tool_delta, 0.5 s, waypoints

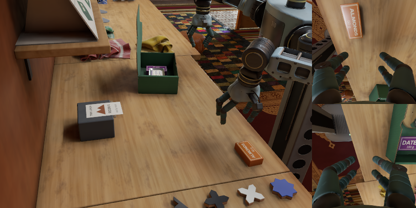R 207 454 1246, 0 100 0, -100 0 -2, 37, tips 19 -26 131, 19 27 131, -19 26 131, -19 -27 131. L 254 491 726, -5 98 20, -98 -2 -18, 69, tips 19 43 131, 19 -43 131, -19 -44 131, -19 44 131. Base. Camera 1396, 2 53 85, 100 -3 0

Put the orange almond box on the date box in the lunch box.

R500500500500500500501t500499500i500500500m500500500r500500500 L580472507498486487496t500499500i500502500m500503499r500498500
